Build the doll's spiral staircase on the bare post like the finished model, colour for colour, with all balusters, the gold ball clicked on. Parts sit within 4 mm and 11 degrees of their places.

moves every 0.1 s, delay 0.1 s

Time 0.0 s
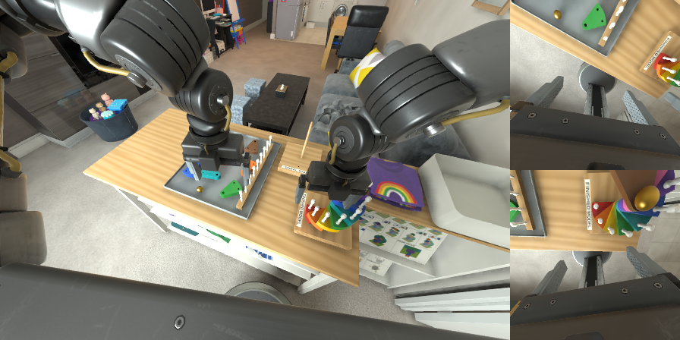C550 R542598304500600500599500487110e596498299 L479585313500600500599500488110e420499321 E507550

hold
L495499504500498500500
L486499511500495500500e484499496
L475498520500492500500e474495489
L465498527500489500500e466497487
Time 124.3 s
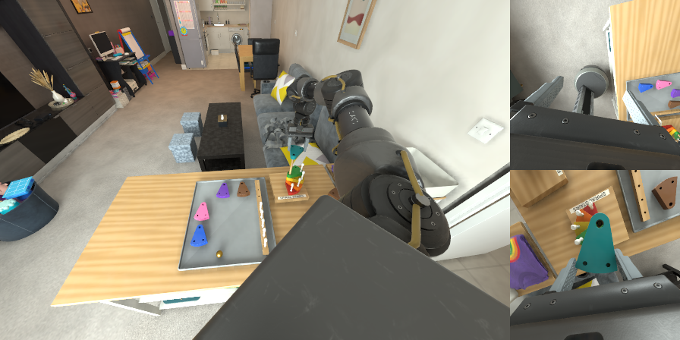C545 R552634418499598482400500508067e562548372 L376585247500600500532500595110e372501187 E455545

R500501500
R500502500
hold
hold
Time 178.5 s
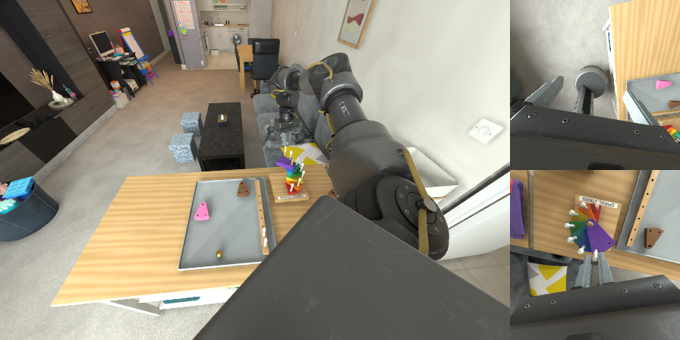C545 R538625418509598485414500449011e551539372 L376585247500600500532500595110e372500187 E455545

hold
hold
R500501500
R500503500
R500505500
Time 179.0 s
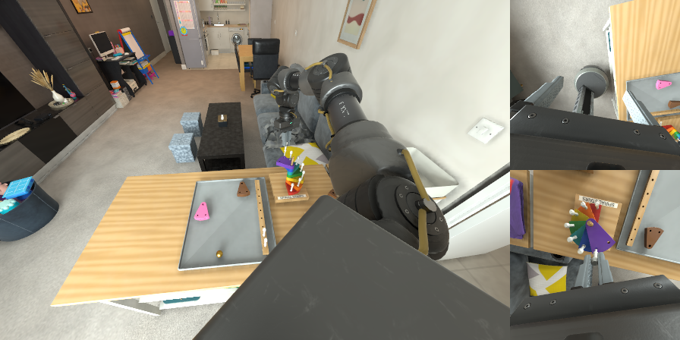C545 R538626418509598485414500449011e551539372 L376585247500600500532500595110e372500187 E455545

R500506500
R500506500
R500506500
R500506500501500500500
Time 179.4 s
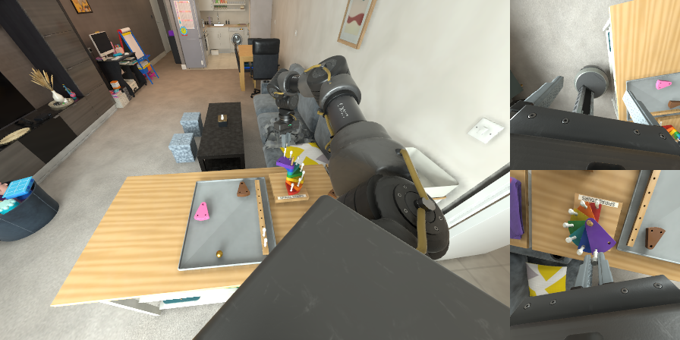C545 R538628418509598485414500449011e550540372 L376585247500600500532500595110e372500186 E455545

R500506500
R500505500
R500505500
R500505500
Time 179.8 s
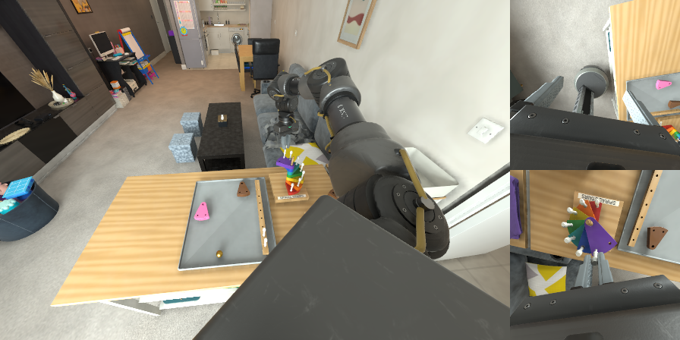C545 R538631418509599486414500449011e551541373 L376585247500600500532500595110e372500187 E455545

R500506500
R500506500
R500506500
R500505500
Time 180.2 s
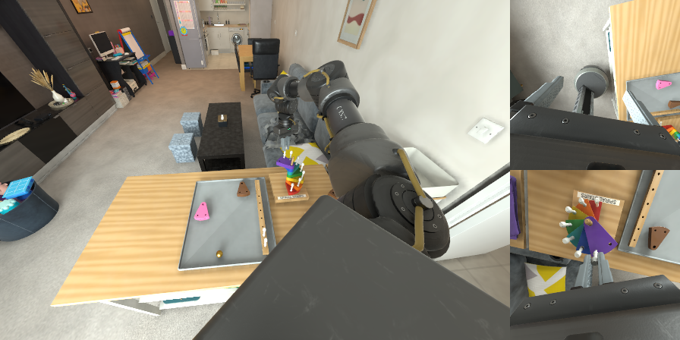C545 R538633418509599486414500449011e551543373 L376585247500600500532500595110e372500187 E455545

R501505499
R500506499
R500506499
R500506500
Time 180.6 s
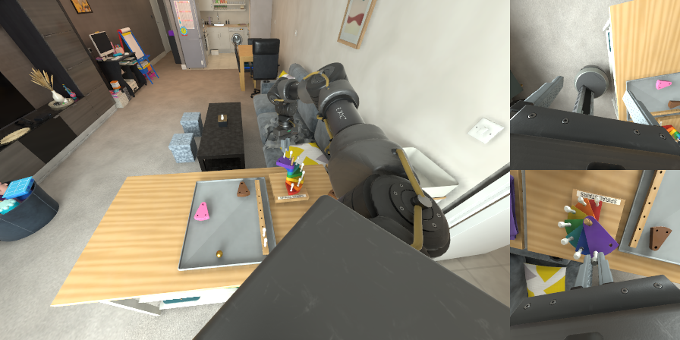C545 R538636418509599486414501449011e551545373 L376585247500600500532500595110e372500186 E455545

R500505500
R499504500
hold
R500500500500500500518
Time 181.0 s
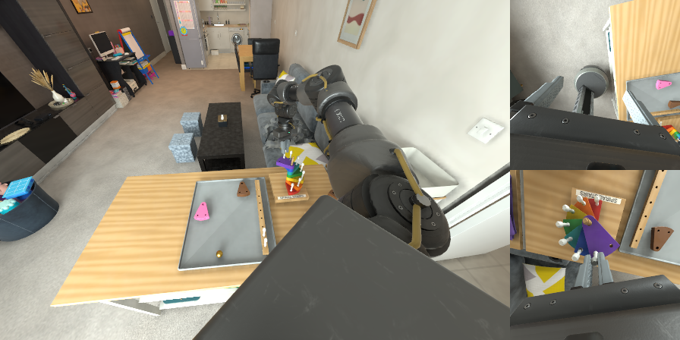C545 R538637418509599486414500449011e550546373 L376585247500600500532500595110e372500187 E455545

hold
hold
hold
R500500499
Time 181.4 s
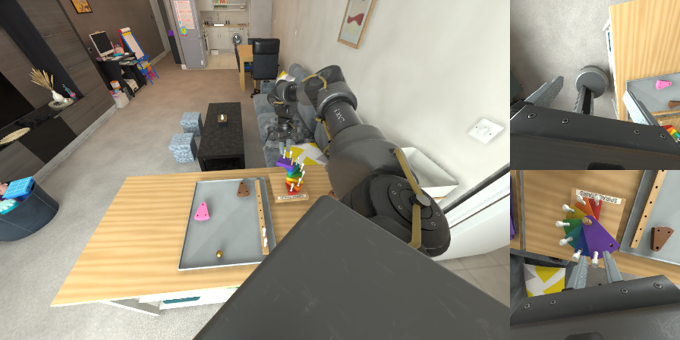C545 R538637418509599486414500449029e550546373 L376585247500600500532500595110e372500186 E455545

hold
hold
hold
R500486500
R497472498500497500500
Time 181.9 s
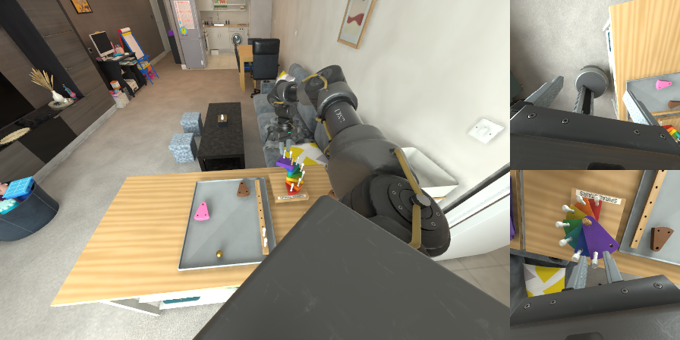C545 R538637418509599486414501449029e551545373 L376585247500600500532500595110e372500186 E455545

R483468489499485500500
R468474478499472499500
R455486471499461498500
R450499469498457498518
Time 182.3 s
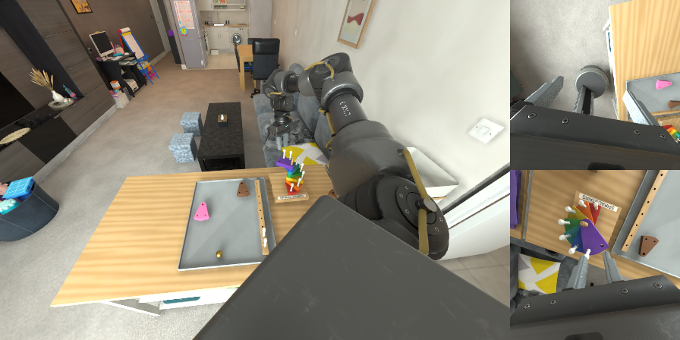C545 R531627414512598487426500433029e550537372 L376585247500600500532500595110e371500186 E455545

R448514469498456498500
R449525469499456498537
R451531469499456498500
R450532470499456498528e461515500
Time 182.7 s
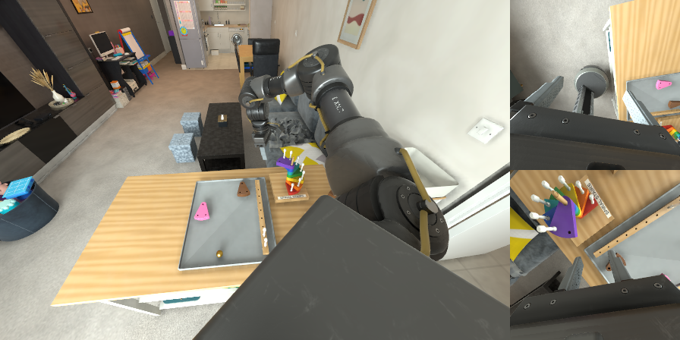C545 R511631401521598496478501402053e541535372 L376585247500600500532500595110e372500187 E455545

R449531470500457498500e458517498
R448531470501457498504e456517495
R447531470501456499500e457519493
R448531470501457499500e458524491
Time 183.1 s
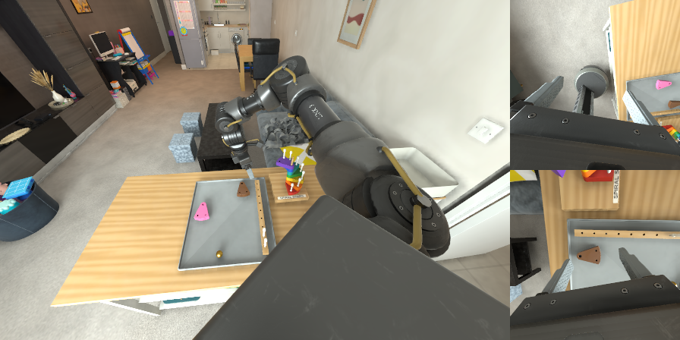C545 R490644389523597510540500408084e522541371 L376585247500600500532500595110e372500187 E455545

R448531470501457499500e462529490
R447532469501457499500e460529487
R447532470501457499500e462528484 Le500498501
R446530470502457500500e466529483
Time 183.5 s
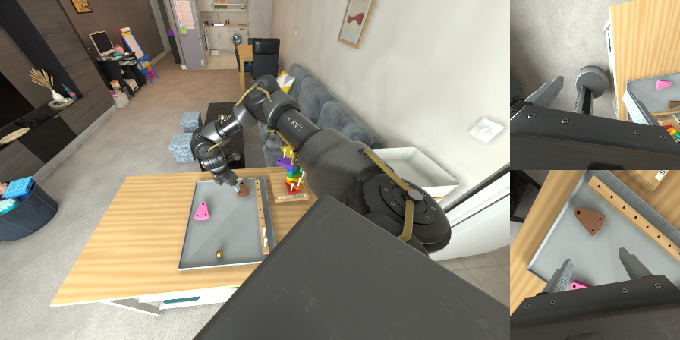C545 R469656376514596523586499449084e505552366 L376584247500600500532500595110e372500186 E455545

R448531469502457500500
R449529470502459501500
R456525474502464501500
R466520479502472501500
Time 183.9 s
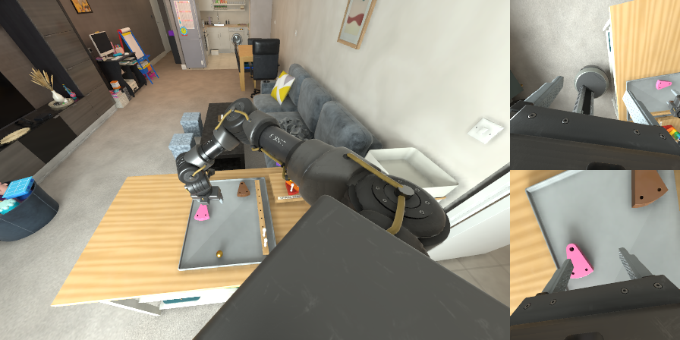C545 R447670364498596529600500507084e491563358 L376585247500600500532500595110e372500187 E455545

R477514486501481501500e481502486
R486508492500488500500e485496489
R493502497500494500500e493495495
R498501499e496498497
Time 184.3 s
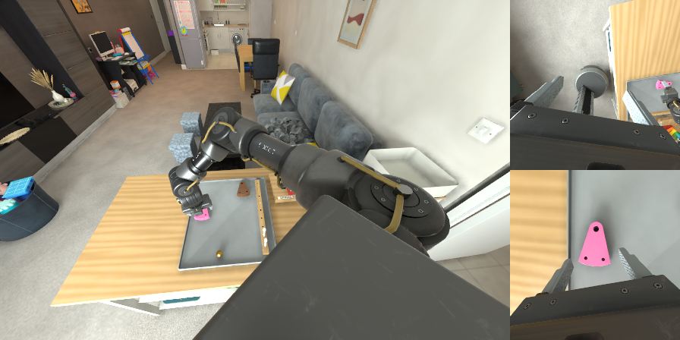C545 R436676357489595529593500536084e483564352 L376585247500600500532500595110e372500187 E455545

Re500499500
hold
hold
hold
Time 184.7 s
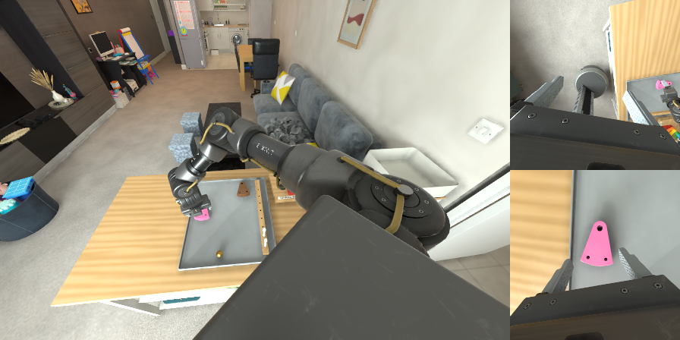C545 R435676357488595529592500538084e482564352 L376585247500600500532500595110e372500187 E455545

R500508500500500500490
R500517500e495511494
R501521500e493513492
R500518500e494511493
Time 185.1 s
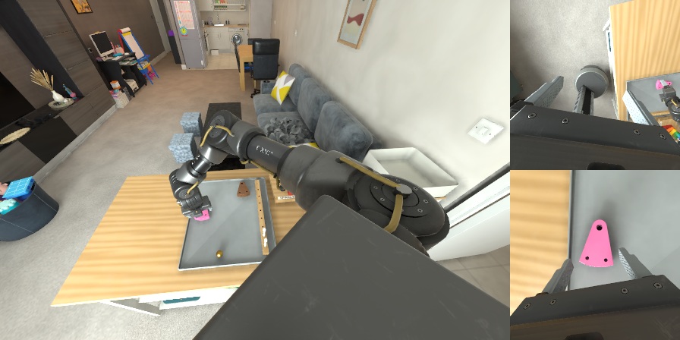C545 R435680357489595529592500538083e481567351 L376585247500600500532500595110e372500187 E455545

R500515499e495511494
R500511500
R500505500
hold
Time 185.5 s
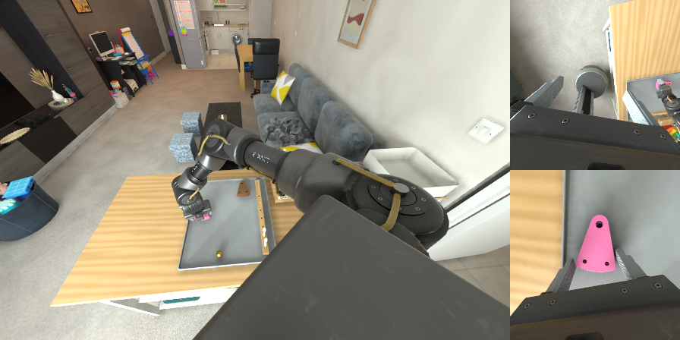C545 R435686357489595529592500538074e480570348 L376585247500600500532500595110e372500187 E455545

R500500500
R500500500500501500476
hold
R500500500
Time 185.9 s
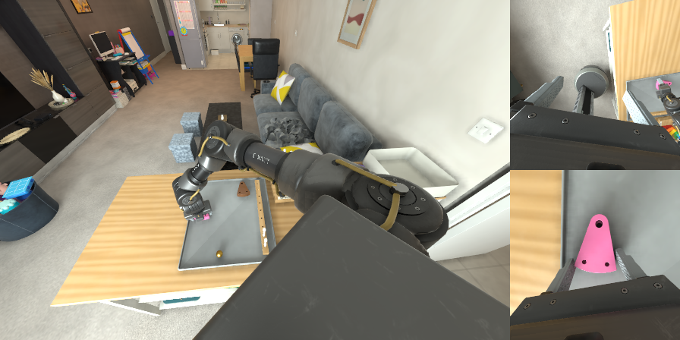C545 R435686357489595529593500537073e479571348 L376585247500600500532500595110e372500187 E455545

hold
hold
hold
R501486500
R504472502500502500500
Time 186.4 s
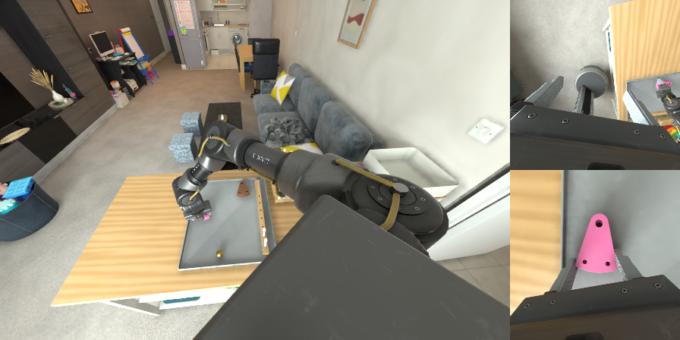C545 R435686357489595529593500537067e479571348 L376585247500600500532500595110e372500187 E455545

R518465511500510500500
R536466519500519500500
R549467526500525500500e539481530
R553468529500528500500
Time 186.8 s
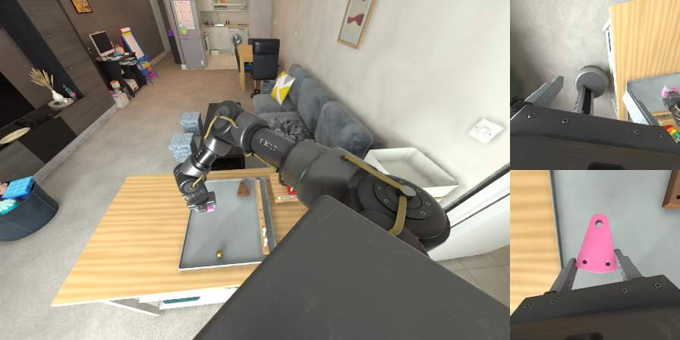C545 R445672362493595530598500520067e485561355 L376585247500600500532500595110e372500187 E455545

R555469530500529500500e548487528
R556468530500529500500e549486525 Le500500500
R556468529500529499500
R555468528500529499500
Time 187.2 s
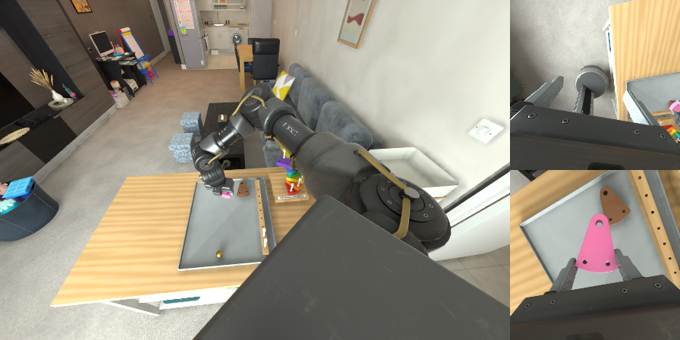C545 R467659374505595530598501480067e504555366 L376585247500600500532500595110e372500186 E455545

R555467528500529499500
R555467529500530500500
R555468528500529500500e543476506
R554469528500529499500
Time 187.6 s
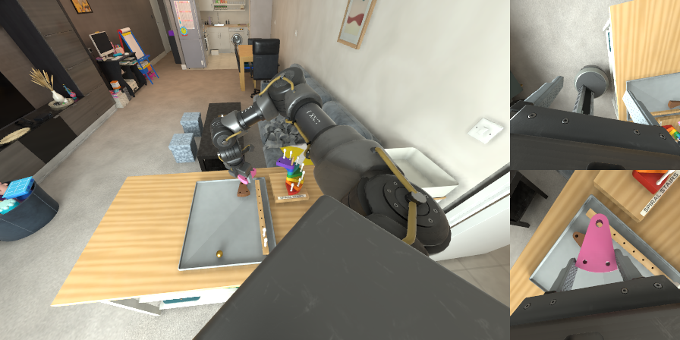C545 R489646386517595525581501442067e524546372 L376585247500600500532500595110e372500187 E455545

R554468527500529499500
R553468526500529500500
R553469526500528500500e537481497
R551471526500527500500e529482496
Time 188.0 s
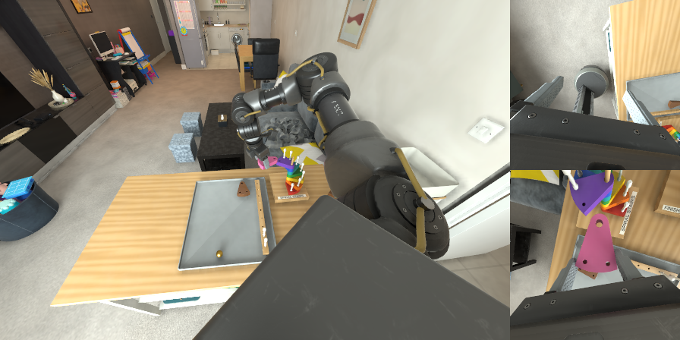C545 R511633397526595516551500414067e542538373 L376584247500600500532500595110e372500186 E455545

R546482524500525499500e522491497
R538494519500521499500e516502499
R527502514500515499500e510506500
R515504509500508500500e505504500
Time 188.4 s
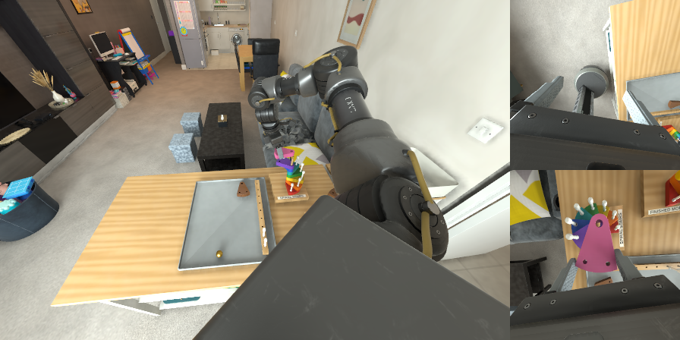C545 R529627406530595506520500402067e552535372 L376585247500600500532500595110e372500187 E455545

R507503504500504500500
hold
hold
hold
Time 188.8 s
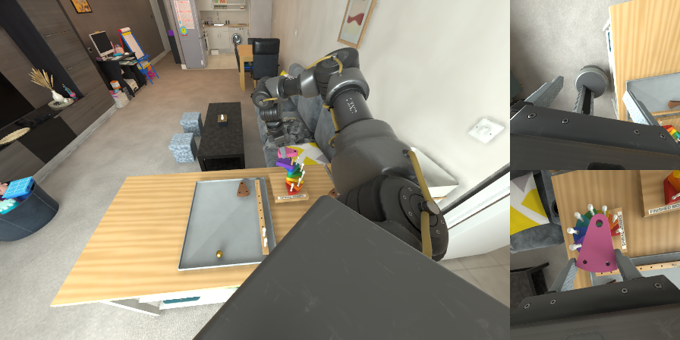C545 R532628407530595504515500401067e554536371 L376585247500600500532500595110e372500186 E455545

hold
hold
R500504501500502500500
R499508501500503500500
R499510500
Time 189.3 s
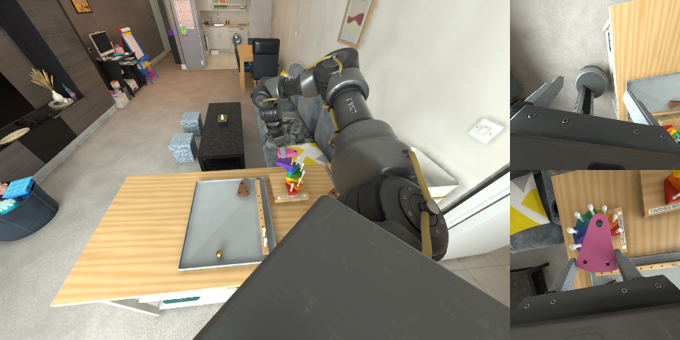C545 R532629407530595504514500401067e553536371 L376585247500600500532500595110e372500186 E455545

R500510500
R500509500
R500507500
R500504500
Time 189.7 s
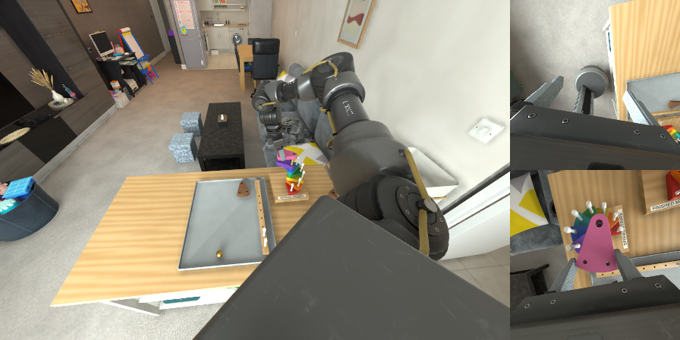C545 R532633408531595503512500401067e552538372 L376585247500600500532500595110e372500186 E455545

R500502500501501500500
hold
hold
R501500500
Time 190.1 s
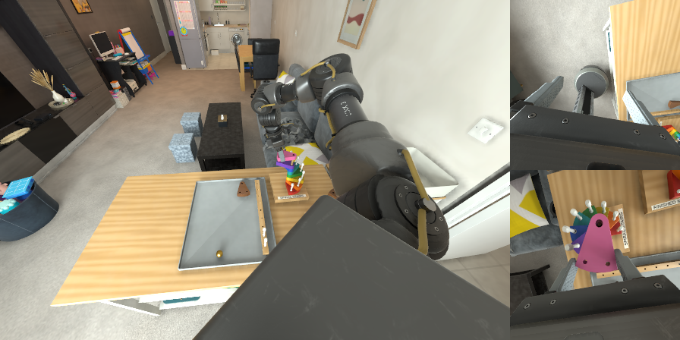C545 R532634408531595504512501401067e552539372 L376585247500600500532500595110e372500187 E455545

hold
hold
R500506499
R500512499
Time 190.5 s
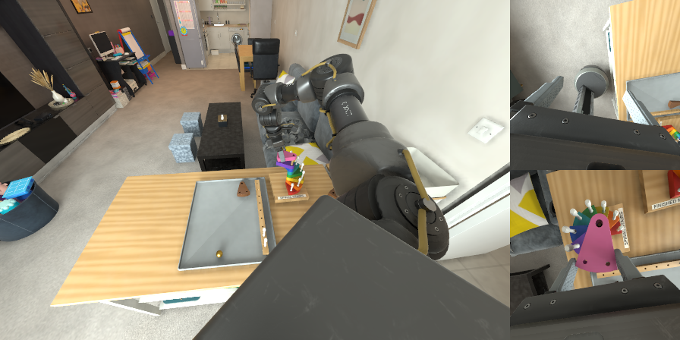C545 R532634408530595504511500401067e552539372 L376585247500600500532500595110e372500186 E455545

R500516500
R500516500
R500515500
R500512500
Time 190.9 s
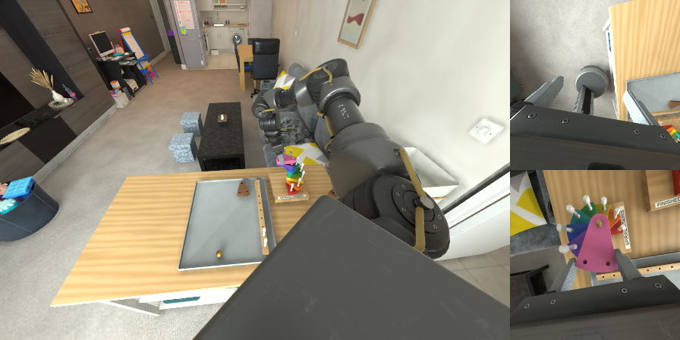C545 R532640407531595504511500401067e551542373 L376585247500600500532500595110e372500186 E455545

R500508500
R500505499
R500502500
R500501500500500500515
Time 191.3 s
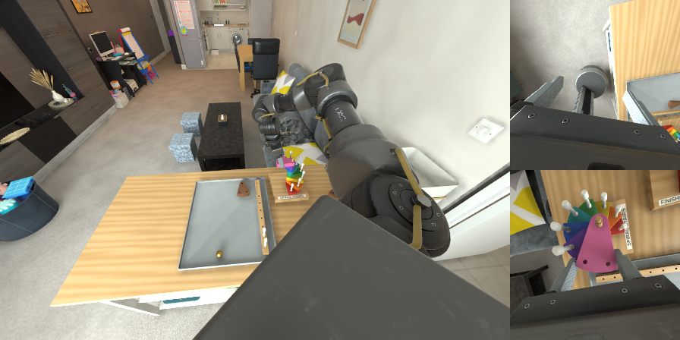C545 R532643408531595504511500401067e550545373 L376585247500600500532500595110e372500186 E455545

hold
hold
hold
hold
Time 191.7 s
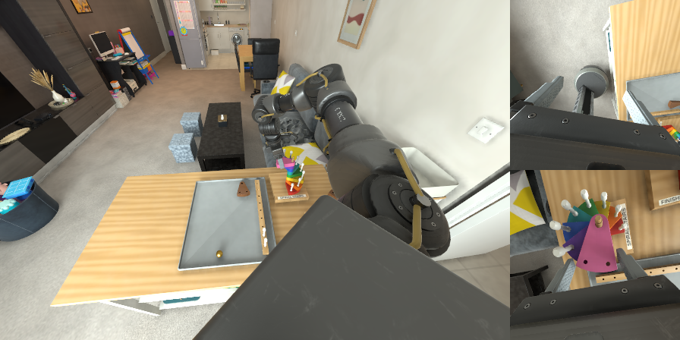C545 R532644408531595504511500401082e550545373 L376585247500600500532500595110e372500187 E455545

hold
R500487499
R499475496
R494473479500504501500
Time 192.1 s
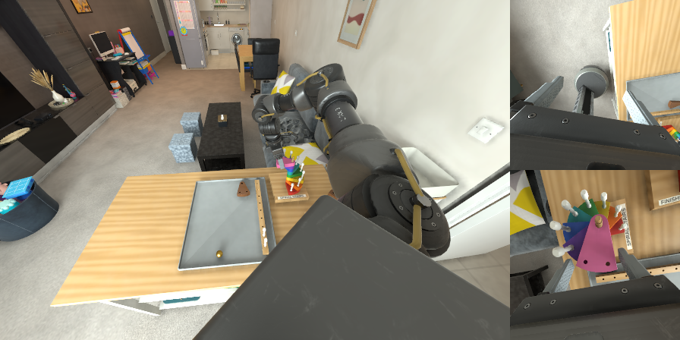C545 R532642407531595504511500401082e550544373 L376585247500600500532500595110e372500186 E455545

R489480459499508502460
R486488445499511503460e514492497
R484495440500513503460e509490497
R482503439500514503500e501493499
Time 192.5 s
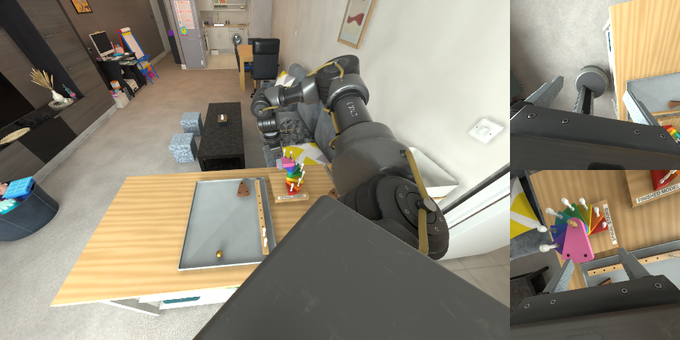C545 R528634394528596501502500400081e556539372 L376585247500600500532500595110e372500187 E455545

R481510439499514503466e496500501
R481521443499513503500e489509503
R483530445499512503500e485520504
R484535445500511503500e483526506
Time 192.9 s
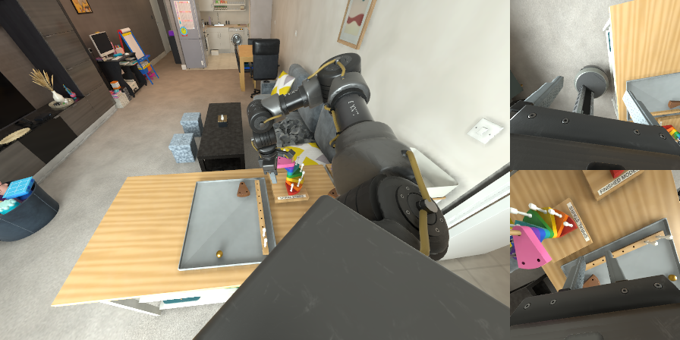C545 R520638370524597497484501401032e555539372 L376585247500600500532500595110e372500187 E455545

R485534446500511503500e478528505
R485534446500511503500e471526504
R487532448500511503500
R488527453500509503500
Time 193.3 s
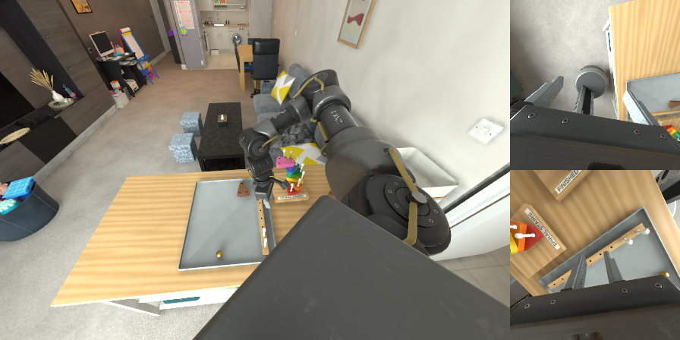C545 R514651348520598494468501405032e545549374 L376585247500600500532500595110e372500187 E455545

R491522460500507502500
R494515473500505502500
R497509483
R499504493500502501500
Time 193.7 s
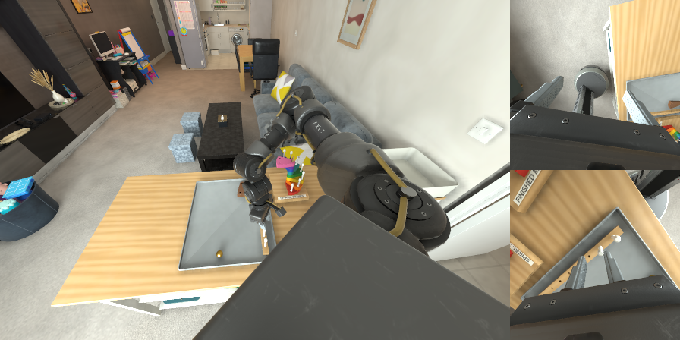C545 R510661332516598493458500409032e534559373 L376585247500600500532500595110e372500187 E455545

hold
hold
R500500500
hold
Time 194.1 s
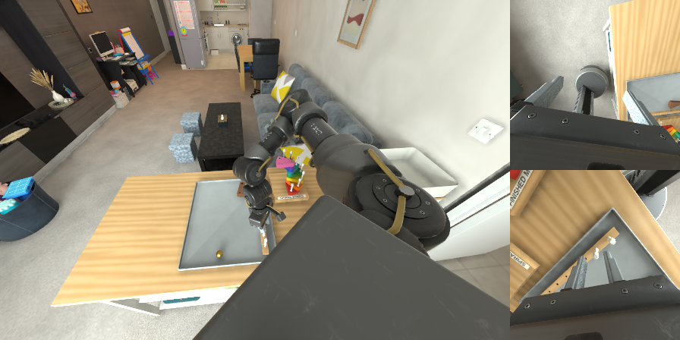C545 R510662330515599493457500410032e533561373 L376585247500600500532500595110e372500187 E455545

hold
R500507500
R500515499e504519499
R500518499
R501516500
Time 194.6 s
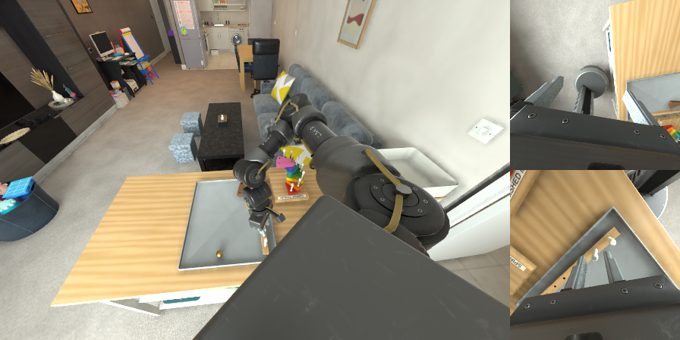C545 R510666330516598492457500410032e533563373 L376585247500600500532500595110e372500187 E455545

R500513501
R500510500
R500505499
hold
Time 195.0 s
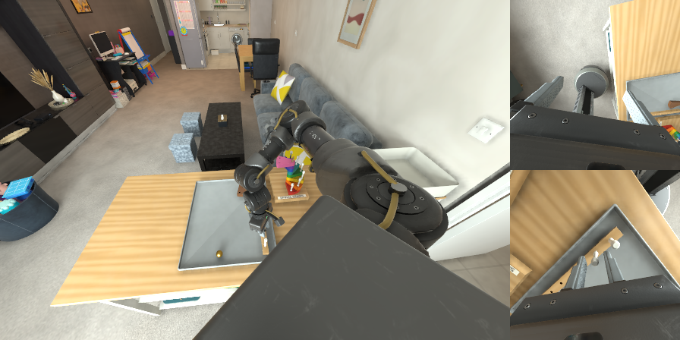C545 R510670330516598493457500410032e534569372 L376584247500600500532500595110e372500186 E455545

R500500500
R500500500500500500468
hold
hold
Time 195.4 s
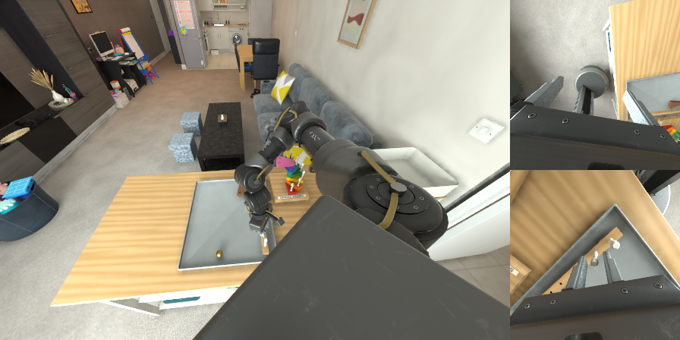C545 R510671330516598493457500410022e534569372 L376584247500600500532500595110e372500187 E455545

hold
hold
hold
R500485501
R501470504
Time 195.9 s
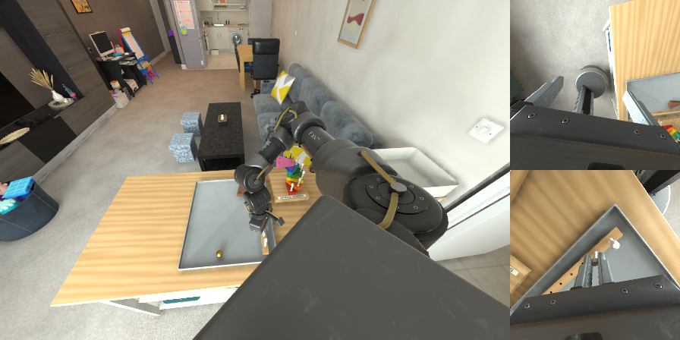C545 R510670330516598493457500410011e534569372 L376584247500600500532500595110e372500187 E455545

R504460520
R508458538
R512458550
R514460555
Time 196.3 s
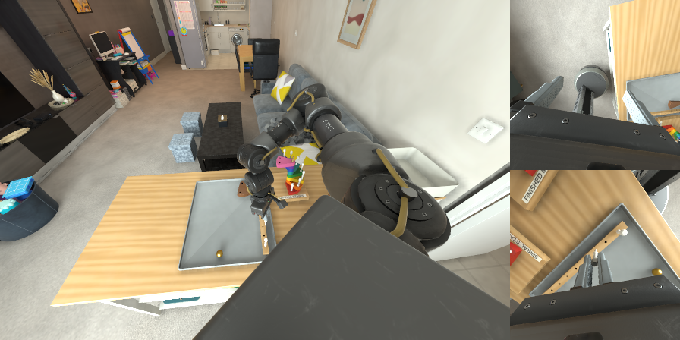C545 R512654340515599493457500410011e543557374 L376585247500600500532500595110e372500187 E455545

R514460556e537469494
R514459555e531467493
R514458553e523468492
R514457552e518471492
